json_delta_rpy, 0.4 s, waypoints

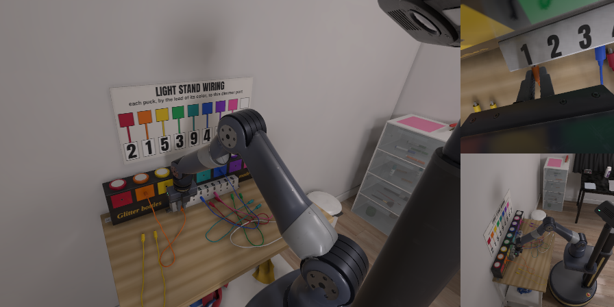R 631 135 38, 20 1 -98, 1 -100 0, 12. Base. Camera -84 386 712, 73 -49 -49, -53 -85 5

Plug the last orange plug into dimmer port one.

{"arm": {"position": {"x": 12.5, "y": 0.5, "z": 0.8}, "rotation": {"roll": 0.0, "pitch": -0.3, "yaw": 0.0}, "grip": 0.00}}
